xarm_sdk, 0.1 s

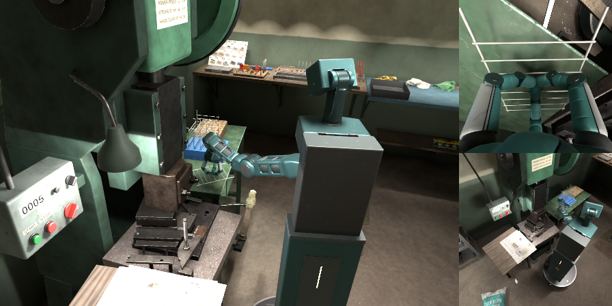R 512 436 829, -1 3 -100, -99 12 2, 1, tips 0 -8 137, 7 4 137, -9 5 137. Base. Camera -963 262 1754, 88 5 -47, 7 -100 3
arm.set_servo_cartesian([511.9, 436.2, 828.7, 179.0, 1.4, -96.8])
arm.set_gripper_position(5)
arm.move_thumb(0.0, -7.8, 136.8)
arm.move_index(7.3, 4.2, 137.4)
arm.move_middle(-8.8, 5.1, 136.8)
base.move(0.0, 0.0, 0.0)

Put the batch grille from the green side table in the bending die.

arm.set_servo_cartesian([511.8, 436.1, 828.9, 179.0, 1.4, -96.8])
arm.set_gripper_position(3)
arm.move_thumb(0.0, -3.9, 134.3)
arm.move_index(1.9, 1.3, 132.8)
arm.move_middle(-3.5, 1.7, 133.2)
